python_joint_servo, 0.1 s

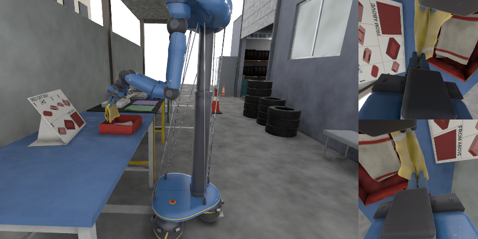R joints -27 2 110 -6 -80 -66, 516 -18 990, 51 15 -85, 85 1 52, 8. L joints -16 -2 114 -1 -80 -76, 515 95 989, 51 -14 -85, -86 -1 -52, 10. Torso joints 790. Base. Camera 88 1355 1232, -3 -97 -26, -100 2 3
right.servo_j([-0.472, 0.043, 1.913, -0.100, -1.402, -1.161])
right.gripper.move(0.008)
left.servo_j([-0.277, -0.033, 1.997, -0.010, -1.404, -1.325])
left.gripper.move(0.010)
torso.move(0.790)
base.move(0.000, 0.000, 0.000)

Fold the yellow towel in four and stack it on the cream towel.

right.servo_j([-0.488, -0.012, 1.893, -0.150, -1.231, -1.148])
right.gripper.move(0.005)
left.servo_j([-0.294, -0.093, 1.980, -0.058, -1.230, -1.306])
left.gripper.move(0.005)
